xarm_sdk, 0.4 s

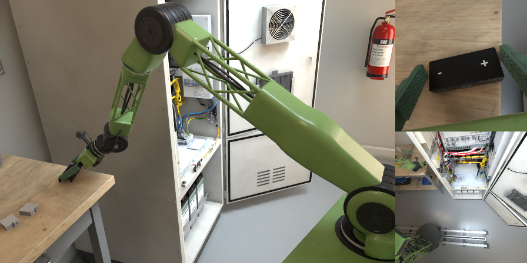R 1036 305 930, 64 52 -56, 63 -78 0, 104. Base. Camera -101 757 1603, 63 -64 -44, -73 -69 -5
arm.set_servo_cartesian([1036.3, 305.1, 929.6, -180.0, -55.9, 39.0])
arm.set_gripper_position(848)
base.move(0.0, 0.0, 0.0)

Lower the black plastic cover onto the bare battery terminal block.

arm.set_servo_cartesian([1036.8, 305.1, 920.2, -180.0, -55.9, 39.0])
